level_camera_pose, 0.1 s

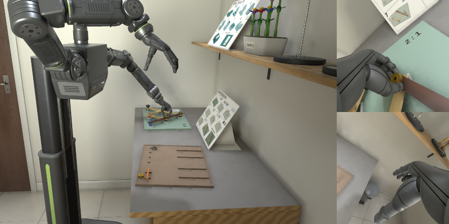R -23 131 898, 0 100 0, 100 0 -10, 81, tips 13 -10 103, 18 89 104, 3 90 105, -11 90 102, -24 88 86. L 3 596 1800, 0 100 0, -97 0 -24, 17, tips 14 -24 104, 20 -53 105, 5 -54 105, -8 -35 48, -18 -34 44. Base. Camera 657, 1 30 95, 100 -3 0
R494533474500600500600500490081t500500500i500500500m500500500r500500500l500500500 L501649700500600500403500476017t500500500i500500500m500500500r500500500l500500500 B500500500

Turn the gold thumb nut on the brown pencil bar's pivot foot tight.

L501649700500600500403500476002t499488497i499506498m500506498r499499499l500499499
